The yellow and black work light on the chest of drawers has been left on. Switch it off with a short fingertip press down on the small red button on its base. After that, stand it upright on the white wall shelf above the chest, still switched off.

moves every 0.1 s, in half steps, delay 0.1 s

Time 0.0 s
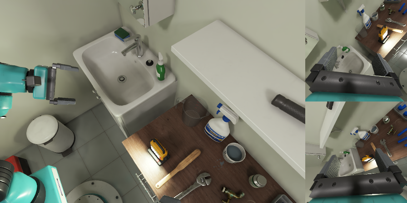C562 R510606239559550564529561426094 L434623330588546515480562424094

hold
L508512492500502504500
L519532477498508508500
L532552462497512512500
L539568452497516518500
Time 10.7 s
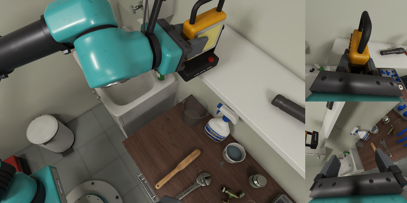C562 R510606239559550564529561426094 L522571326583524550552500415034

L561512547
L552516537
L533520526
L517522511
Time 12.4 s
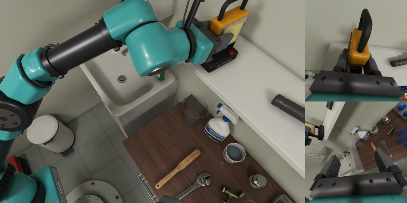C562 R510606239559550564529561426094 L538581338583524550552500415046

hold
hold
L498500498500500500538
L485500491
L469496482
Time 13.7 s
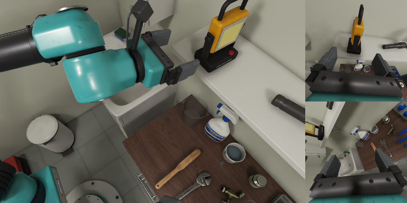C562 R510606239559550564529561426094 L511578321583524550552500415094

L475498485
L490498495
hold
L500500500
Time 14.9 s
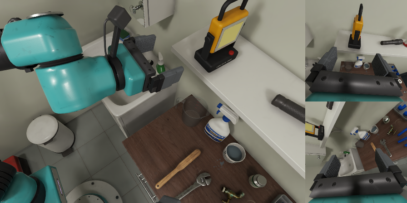C562 R510606239559550564529561426094 L504577318583524550552500415094

done
